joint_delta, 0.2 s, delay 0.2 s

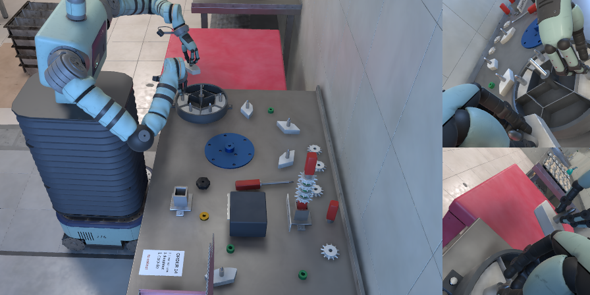R joints 53 25 -44 114 85 -93 20, 400 47 77, 2 2 -100, 11 99 2, 10, tips 13 28 104, 18 52 105, 3 49 105. L joints 39 65 -25 136 85 -87 54, 425 178 132, 1 0 -100, -79 62 -1, 6, tips 13 -28 105, 19 -46 106, 4 -47 105. Torso joints 188. Base. Camera 626 -1315 1089, -4 72 -69, 100 5 0

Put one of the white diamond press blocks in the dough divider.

R564545538528556455620526t500488500i500512500m500515500 L502501500501501499502494t502488496i499510496m501504498 B500500500
